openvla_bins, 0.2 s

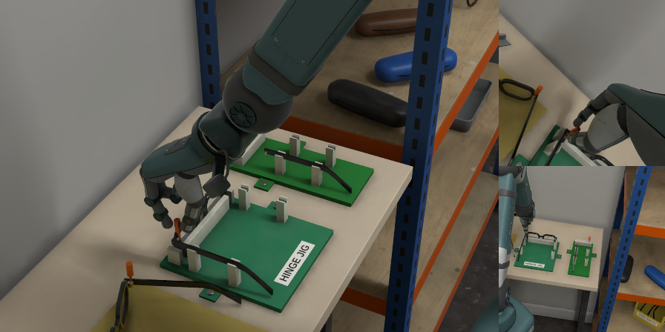R -91 68 1047, 3 79 62, -89 -26 38, 3, tips 14 34 125, 19 59 126, 7 45 70. Camera 775, -3 -79 -62

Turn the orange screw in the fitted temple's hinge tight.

128 128 128 128 128 128 0 125 131 128 131 125 128 128 128 128
